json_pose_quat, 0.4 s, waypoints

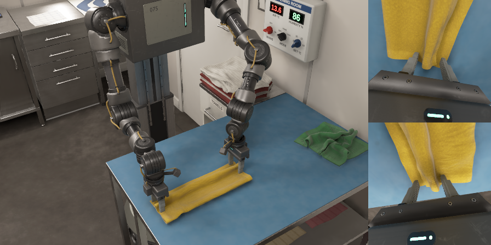R 506 -306 841, 0 0 -100, 100 0 0, 54. L 505 70 840, 0 0 -100, -100 -1 0, 54. Base. Camera 1472 -735 1959, -70 41 -58, 53 85 -4
{"right": {"position": [0.506, -0.306, 0.841], "rotation": [0.001, 0.705, 0.709, 0.001], "gripper": 0.054}, "left": {"position": [0.505, 0.070, 0.840], "rotation": [0.001, -0.709, 0.705, -0.003], "gripper": 0.054}, "base": [0.000, 0.000, 0.000]}

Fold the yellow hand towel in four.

{"right": {"position": [0.503, -0.306, 0.841], "rotation": [0.000, 0.706, 0.709, 0.000]}, "left": {"position": [0.502, 0.070, 0.840], "rotation": [-0.001, -0.709, 0.705, -0.001]}}
